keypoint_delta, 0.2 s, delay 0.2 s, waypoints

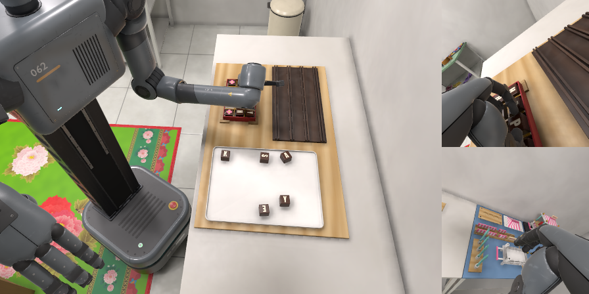R -238 434 130, 0 100 -1, 82 -1 -57, 96, tips 17 -13 122, 29 106 123, 6 107 125, -18 107 121. L 80 851 789, -1 100 -2, 9 -2 -100, 12, tips 17 -26 108, 26 -64 109, 6 -44 67, -13 -42 59. Camera 890, -3 83 56, 100 3 0

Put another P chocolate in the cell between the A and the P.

R499500498502501500501501499 L501501498499500499498499508t500501500i500499500m500500500r500500500
